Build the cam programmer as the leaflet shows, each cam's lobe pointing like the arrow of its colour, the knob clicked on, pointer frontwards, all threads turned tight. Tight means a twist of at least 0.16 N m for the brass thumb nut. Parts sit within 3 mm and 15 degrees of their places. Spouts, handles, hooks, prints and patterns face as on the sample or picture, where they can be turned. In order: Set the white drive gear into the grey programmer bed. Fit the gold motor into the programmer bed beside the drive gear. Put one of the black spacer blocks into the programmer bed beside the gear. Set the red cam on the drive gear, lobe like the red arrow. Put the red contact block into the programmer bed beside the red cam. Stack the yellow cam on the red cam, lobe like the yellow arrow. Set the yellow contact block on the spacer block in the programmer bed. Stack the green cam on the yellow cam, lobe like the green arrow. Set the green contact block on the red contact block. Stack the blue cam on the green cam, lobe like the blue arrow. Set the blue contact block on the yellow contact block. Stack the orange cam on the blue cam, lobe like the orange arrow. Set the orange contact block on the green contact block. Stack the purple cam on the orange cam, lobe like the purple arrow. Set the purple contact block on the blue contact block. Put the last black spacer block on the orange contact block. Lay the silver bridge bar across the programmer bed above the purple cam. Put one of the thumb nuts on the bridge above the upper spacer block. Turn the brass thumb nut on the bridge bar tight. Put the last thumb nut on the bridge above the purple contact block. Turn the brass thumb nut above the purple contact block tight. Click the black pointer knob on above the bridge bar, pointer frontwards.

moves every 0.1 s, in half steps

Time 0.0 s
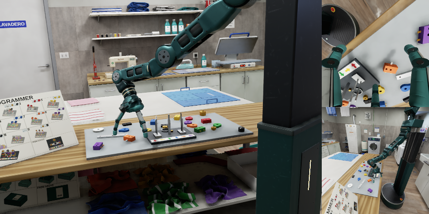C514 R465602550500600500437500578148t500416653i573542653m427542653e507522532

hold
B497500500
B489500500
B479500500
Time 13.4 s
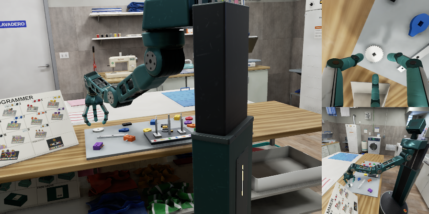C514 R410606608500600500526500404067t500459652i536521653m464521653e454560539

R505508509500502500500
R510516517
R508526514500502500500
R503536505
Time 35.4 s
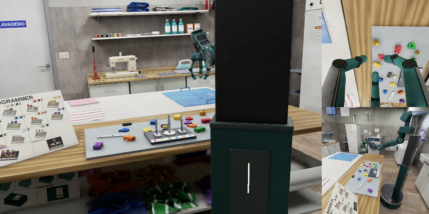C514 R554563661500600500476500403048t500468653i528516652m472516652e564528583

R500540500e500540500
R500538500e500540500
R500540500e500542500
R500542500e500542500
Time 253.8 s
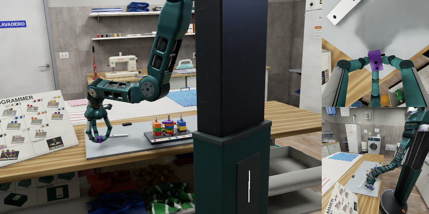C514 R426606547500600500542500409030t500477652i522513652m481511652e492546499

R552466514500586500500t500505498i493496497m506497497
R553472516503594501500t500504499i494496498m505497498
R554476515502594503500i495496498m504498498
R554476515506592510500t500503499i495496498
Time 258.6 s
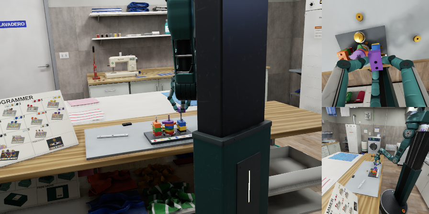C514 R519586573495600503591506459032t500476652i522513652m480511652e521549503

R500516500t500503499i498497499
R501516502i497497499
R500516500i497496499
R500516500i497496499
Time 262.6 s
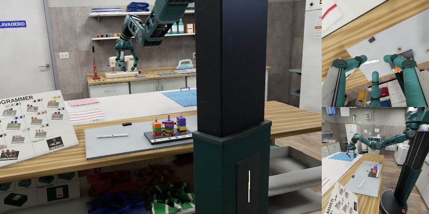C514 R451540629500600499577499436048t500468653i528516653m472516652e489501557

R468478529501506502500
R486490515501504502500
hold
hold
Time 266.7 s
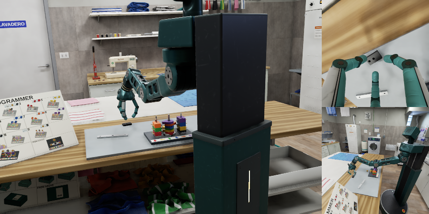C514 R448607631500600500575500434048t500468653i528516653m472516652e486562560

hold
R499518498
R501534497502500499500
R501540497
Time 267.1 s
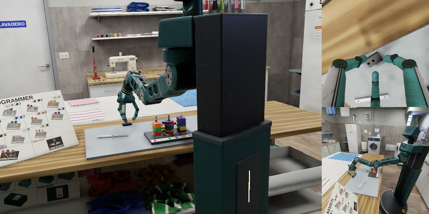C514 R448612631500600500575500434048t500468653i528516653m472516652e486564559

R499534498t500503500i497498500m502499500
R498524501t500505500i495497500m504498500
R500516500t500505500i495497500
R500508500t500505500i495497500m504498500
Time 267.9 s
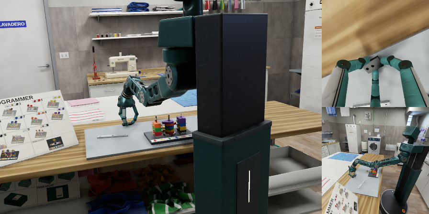C514 R448616631500600501575500434030t500476652i519511652m479512651e486566559

Ri485491493m515491493
R501502497t500510496i488493494m513493494
R501498497i489493495m512493495
R501490497t500509496m511493495
R500482500t500506498i493496497m507496497
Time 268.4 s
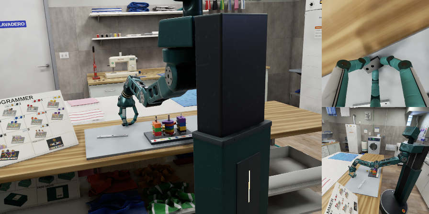C514 R448616631500600500575500434030t500476652i519511652m479512651e486566558

R501478502i494496497
R500486500m506496497
R500496500m506495497
hold
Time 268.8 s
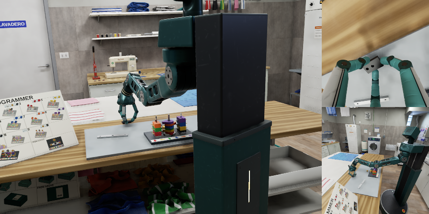C514 R448613631500600500575500434031t500476652i520511652m479512651e486565559

hold
R500498500
R500494500
R500484500m507495497e500486500
R500474500m507495497e500472500
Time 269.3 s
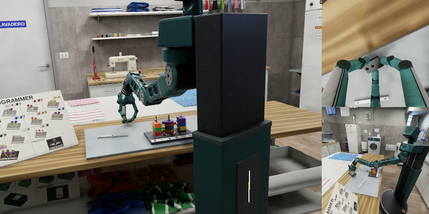C514 R448611631500600500575500434031t500476652i520511652m479512651e486564559

R500466500m507495497e500464500
R500458500m507494497e500462500
R500452500m507494497e501460502
R500456500m507494497e500460500
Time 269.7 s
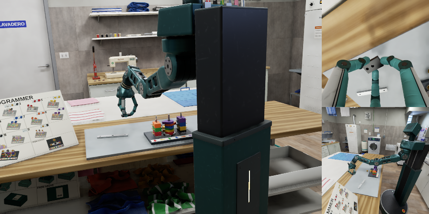C514 R448602631500600500575500434031t500476652i520511652m479512651e486556559

R500458500m506494497e500460500
R502462499i494495497m506494497e500462500
R500462500m506494497e500462500
R500464500i494495497m506494497e500464500
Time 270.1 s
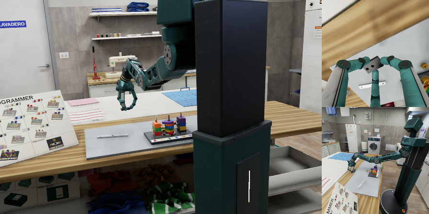C514 R448593631500600500575500434031t500476652i520511652m479512651e486547559

R500464500i494495497m506494497e500464500
R500464500i494495497m506494497e502464499
R500464500i494495497m506494497e500464500
R499468498i494495497m506494497e500466500
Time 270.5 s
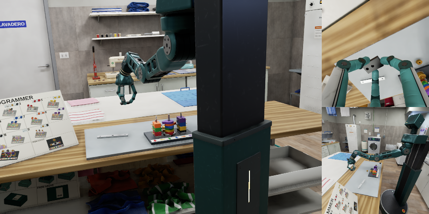C514 R448585631500600500575500434031t500476652i520511652m479512651e486539559

R499464498i494495497m506494497e500464500
R500462500i494495497m506494497e500462500
R500462500m506493497e500462500
R502464499m506493497e502462499
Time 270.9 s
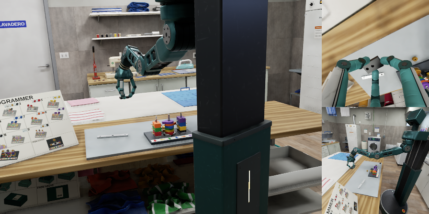C514 R448577631500600500575500434031t500476652i520511652m479512651e486531559

R500458500m506493497e500458500
R500458500i494495498m506493497e500458500
R500458500i494495498m506493497e500458500
R500460500i494495498m506493497e500460500
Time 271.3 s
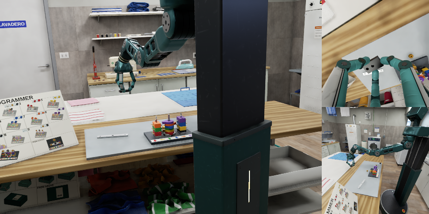C514 R448568631500600500575500434031t500476652i520511652m479512651e486522559

R500462500i494495497m506493497e500462500
R500464500i495496497m505494497e500462500
R500468500i495496498m505494498e502464499
R500476500i495496498m505494498e502468499
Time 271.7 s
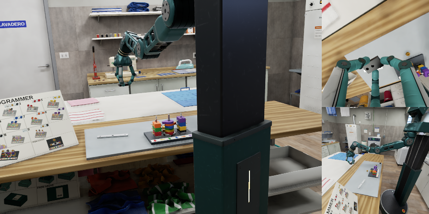C514 R448560631500600500575500434031t500476652i520511652m479512651e486513559

R500486500i495496498m505494498e502480499
R500494500i495496498m506493497
Ri495496498m505494497
Ri496496498m505494497
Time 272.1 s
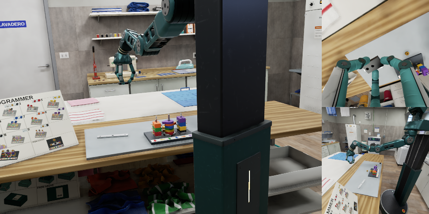C514 R448558631500600500575500434031t500476652i520512652m479512652e486511559

Ri496496498m505494497
Rt500506498i496496498m505494498
R503498496501494502500i496496498m505494498
R506502490505482502500i496496498m505494498
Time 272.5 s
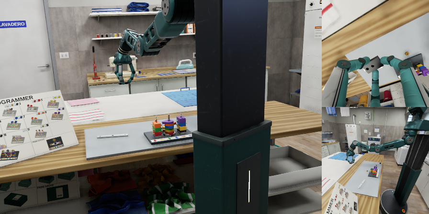C514 R448558631500600501576501436031t500476652i520512652m479512652e486511559

R513506481508466502500i496496498m505494497
R518510471515446503500i496497498m505494497
R522512462520430503500i495496498m505493497
R527516455525418500500t500507497i494495497m506493497
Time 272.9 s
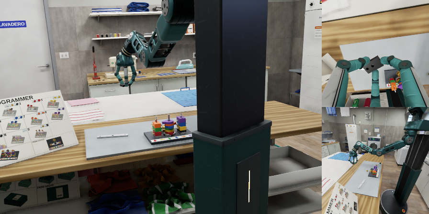C514 R452560625496599511595507469031t500476652i520512652m479512652e492524554

R529516454532414496500t500508497i493494497m507492497
R527516455540418494500i493494497m507492496
R526516456546420492500t500508497i493494497m508491496
R527516455552424487500i493494497m507492496
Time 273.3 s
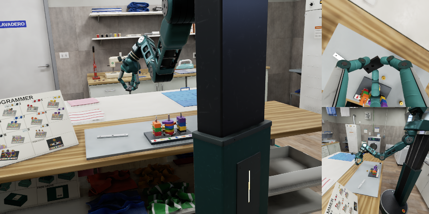C514 R458563616485592536594502533031t500476652i520511652m479512651e499540544

R527516455556428482500i493495497m507492496
R527518455558432477500i494495497m507492496
R527518458558436469500i494495497m507492496
R527518458562440463500i494495497m507492496
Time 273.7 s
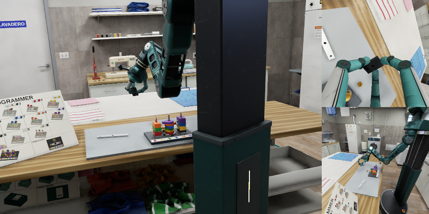C514 R463567607473573563563464569031t500476652i520511652m479512651e505553529

R526518456561444457500i494495497m507492496
R526518456558448449500t500506498i497497499m504494498
R526516456553450440500i497497499m504494498
R527516455545452433500t500507497i496496498m505493497
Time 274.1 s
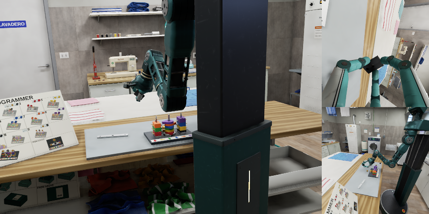C514 R469570598467553578513420559031t500476652i520512652m479512652e508562510

R527516455535454428500i495495497m506492497
R527516455526454424500t500508497i494495497m507492497
R527516455519454420500i493494497m507492496
R527514458512452420500t500509497i493494497m508491496
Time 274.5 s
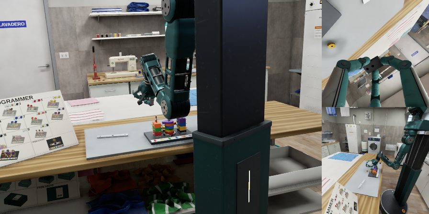C514 R476574588468554578448421533031t500476652i520511652m479512652e510565499

R527514458504450422500i493494497m508491496
R526514460496448424500i493494497m508491496
R525512463488444426500t500507497i494495497m507492496
R523512464477442430500i495496498m506492497
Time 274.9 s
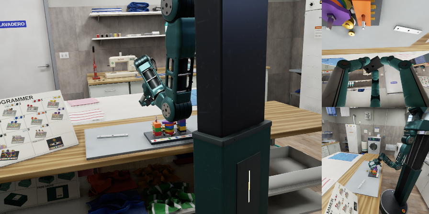C514 R481577578474572565406465502031t500476652i520511652m479512652e510565495

R522512465468440435500t500506498i496496498m505493497
R521512468460438442500i496496498m505493497
R520514470456436451500t500507497i496496498m506492497
R519514473457438460500i496496498m505493497
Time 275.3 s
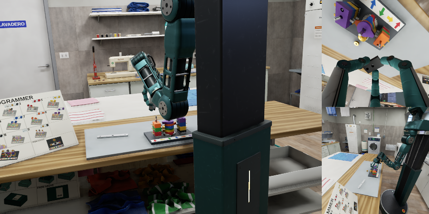C514 R487580570488594532408501460031t500476652i520512652m479512652e507564499

R517514477463448470500i496496498m505493497
R513512481469460481500i495495498m506492497
R508512489474474487500t500506498i497497499m504494498
R502510495482488492500i497496499m505494498
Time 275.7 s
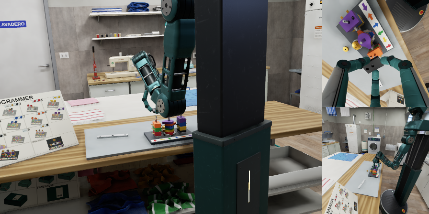C514 R490583566498600506426502433031t500476652i520512652m479512652e505563503

R499510498489496497500i497496499m505494498
R500510500i497497499m505494498
R500506500t500505498i498497498m504494497
R502502499t500504499i498497499m504495498
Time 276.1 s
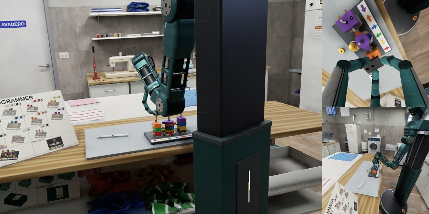C514 R490585565499600500427500432031t500476652i520512652m479512652e505563504

Ri498497499m503495498
R500500500t500505498i497497499m504495498
Ri498497499m504495498
R498502501497500499500i498497499m503496498
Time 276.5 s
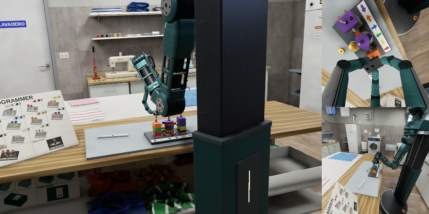C514 R490585565499600501427500432032t500476652i520512652m479512652e505563504

R499506503i498497499m503496498
R501508502497500499500i498497499m504495498
R500512500i497496498m505495498
R500516500i496496498m505494498
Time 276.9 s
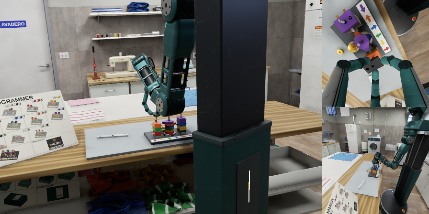C514 R490587565500600499427499432032t500476652i520512652m479512652e505563505

R500516500t500506498i496496498m505494498
R500516500i497496499m505494498
R500518500i497496499m505494498
R500518500i497496499m505494498
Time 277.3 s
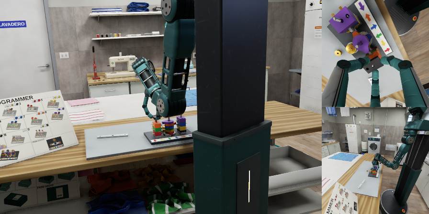C514 R490591565500600499427499432031t500476652i520512652m479512652e506563503

R500518500t500505498i497497498m504495497
R500516500t500503499i498497499m504495498
R500516500i499497499m503496498
R500514500t500505498i498497499m504495498
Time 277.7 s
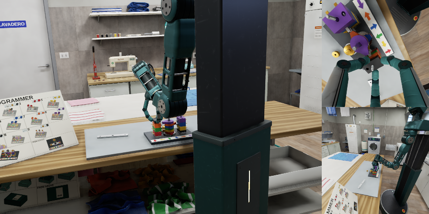C514 R490595565500600499427499432032t500476652i520512652m479512652e507564502

Ri498497499m504495498
Ri497497499m504495498
Ri497496498m504495498
Ri497496498m505495498
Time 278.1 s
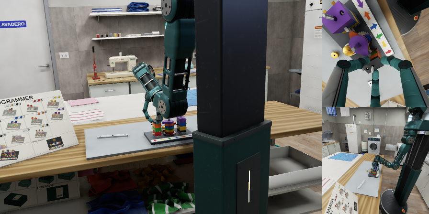C514 R490596565500600499427499432032t500476652i520512652m479512652e507564501

R500502500t500503499i498498499m503497499
Rt500501500i500499500m501499500
Rt500499500i501501500m499500500
Rt500498500i502501500m499501500
R500498500t500498500i502501500m498501500
R500490500t500497500i503502500m498501500
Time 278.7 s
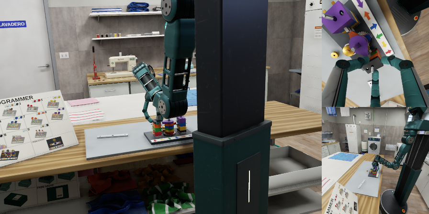C514 R490596565500600499427499432036t500474652i522513652m477513652e507564501

R500476500t500495500i506503500m495503500
R500460500m496502500
R500450500t500497500
R500452500
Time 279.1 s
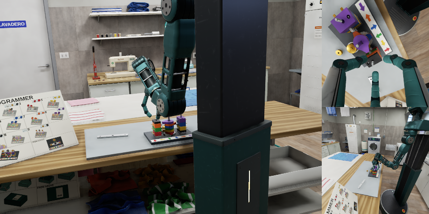C514 R490588565500600499427499432046t500469652i527516652m473516652e505563504

R500466500t500499500
R500482500
hold
hold
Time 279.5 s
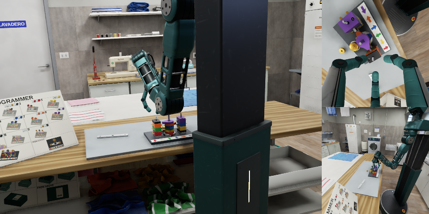C514 R490583565500600499427499432047t500468652i528516652m473516652e504562506

hold
Rt500495502i505503502m495503502
Rt500479505i518510505m482510505
Rt500463503i533519503m466519503
Rt500456498i538522498m462522498
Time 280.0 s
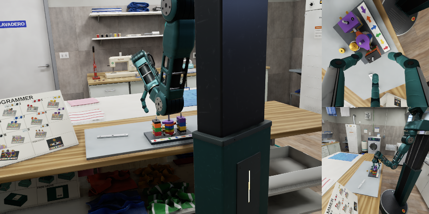C514 R490583565500600499427499432087t500448657i544526657m456525657e504562506

Rt500471496i529517495m471517495
Rt500482496
hold
hold
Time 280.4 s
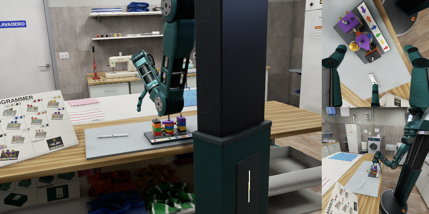C514 R490583565500600499427499432148t500415653i572542653m428542652e504562506

Rt500499500
Rt500505500i498499500m502499500
R495500503503500501500t500513500i493496500m507496500
R487500505505500502500t500512500i489494500m511494500
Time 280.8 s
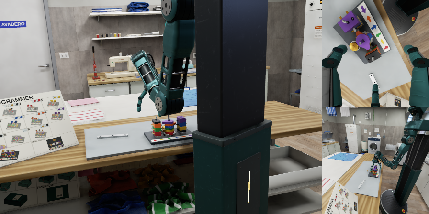C514 R489583566500600500427499432144t500420653i570540653m430540652e504562506

R476500507508500502500t500510500i490494500m510494500
R465498511511500503500t500506500i490494500m510494500
R454498517509500504500t500505500i490494500m510494500
R445498520507502505500t500505500i490494500m511494500
